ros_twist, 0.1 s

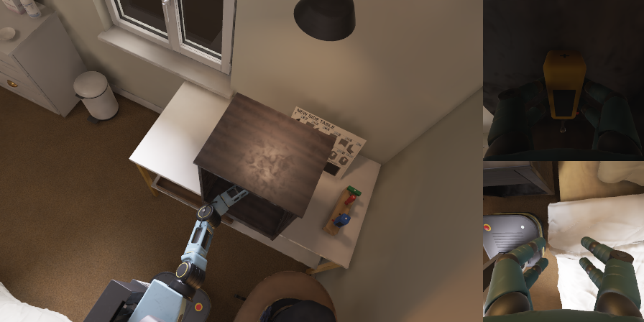R 204 -400 683, 0 0 -100, -1 -100 0, 50, tips 18 -33 131, 19 33 131, -19 33 132, -19 -33 131. L 69 775 1279, -23 3 97, -2 100 -3, 34, tips 18 26 130, 19 -25 130, -19 -25 130, -19 26 131. Base. Camera 195 205 2448, -12 39 -91, 88 47 8

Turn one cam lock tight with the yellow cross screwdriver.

right_twist: {linear: {x: 0.000, y: 0.000, z: 0.000}, angular: {x: 0.00, y: 0.00, z: 0.00}}
right_gripper: {position: 0.050}
right_thumb: {thumb_x: 0.000, thumb_y: 0.000, thumb_z: 0.000}
right_index: {index_x: 0.000, index_y: 0.000, index_z: 0.000}
right_middle: {middle_x: 0.000, middle_y: 0.000, middle_z: 0.000}
right_ring: {ring_x: 0.000, ring_y: 0.000, ring_z: 0.000}
left_twist: {linear: {x: -0.006, y: -0.001, z: 0.000}, angular: {x: 0.00, y: 0.00, z: 0.00}}
left_gripper: {position: 0.020}
left_thumb: {thumb_x: 0.000, thumb_y: 0.000, thumb_z: 0.000}
left_index: {index_x: 0.000, index_y: 0.000, index_z: 0.000}
left_middle: {middle_x: 0.000, middle_y: 0.000, middle_z: 0.000}
left_ring: {ring_x: 0.000, ring_y: 0.000, ring_z: 0.000}
cmd_vel: {linear: {x: 0.000, y: 0.000}, angular: {z: 0.00}}
